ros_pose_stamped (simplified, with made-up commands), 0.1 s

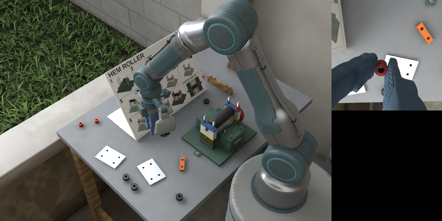R 477 151 143, -5 1 -100, -98 18 5, 16. Base. Camera -291 669 1189, 56 -42 -72, -62 -78 -3
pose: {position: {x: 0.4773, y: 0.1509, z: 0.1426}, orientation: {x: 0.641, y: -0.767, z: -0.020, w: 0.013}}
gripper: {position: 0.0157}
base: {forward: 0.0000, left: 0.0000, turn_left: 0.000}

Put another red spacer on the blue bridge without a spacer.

pose: {position: {x: 0.4372, y: 0.1011, z: 0.1686}, orientation: {x: 0.571, y: -0.820, z: -0.025, w: 0.021}}
gripper: {position: 0.0000}
base: {forward: 0.0000, left: 0.0001, turn_left: 0.000}
